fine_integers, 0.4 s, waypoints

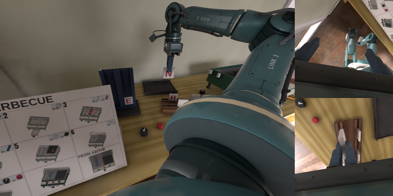R 313 -505 1020, -2 0 -100, 68 -73 -1, 8. L 309 287 1110, 0 1 -100, 0 -100 -1, 110. Base. Head -50 36. Camera 86 -67 1193, 52 -62 -59, -77 -64 0
31318,-50541,102035,-29125,-11522,219,848,30914,28747,110969,-31340,-25,-45,11000,0,0,0,-8729,6277

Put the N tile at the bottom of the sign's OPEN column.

41278,-38702,108213,-28575,-12858,101,48,30906,28783,110978,-31355,-24,-44,11000,-20,7,0,-8712,6262
